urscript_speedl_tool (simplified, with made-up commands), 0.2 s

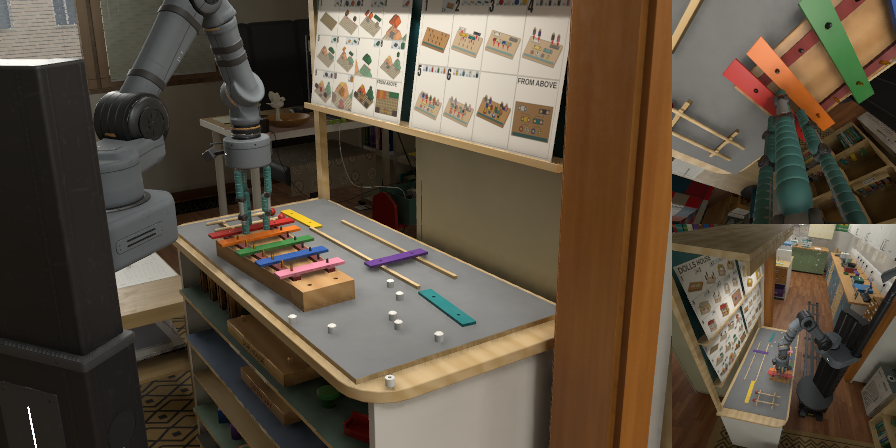R -207 506 1596, 0 100 0, 49 0 -87, 41. Base. Camera 586, -1 31 95, 100 4 0

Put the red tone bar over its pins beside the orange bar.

speedl(in_tool([0.000, -0.001, 0.002, 0.04, -0.01, 0.00]), a=5)
rq_move(151)
set_base([0.000, 0.000, 0.00])
